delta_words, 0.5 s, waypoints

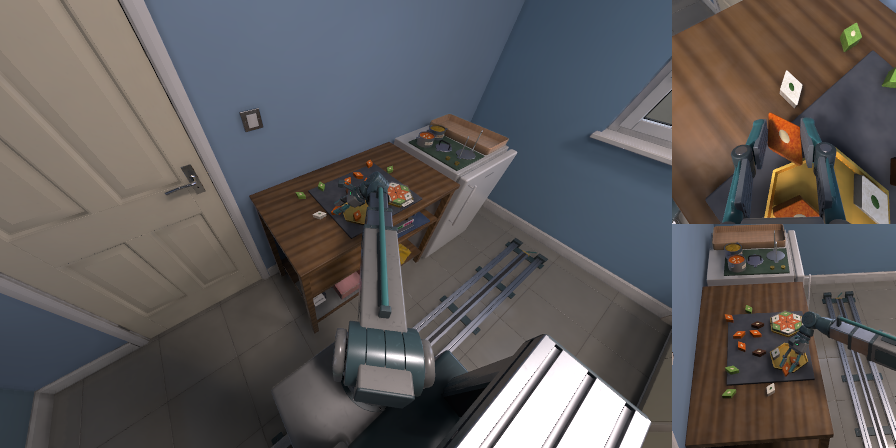R 8 714 728, -67 72 16, 11 -11 99, 35. Base. Camera 1629, 0 75 66, 100 0 0

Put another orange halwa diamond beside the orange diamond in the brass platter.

R right 71 down 13 away 40 tipnear 4 cw 11 tipleft 10 close 1 B500500500
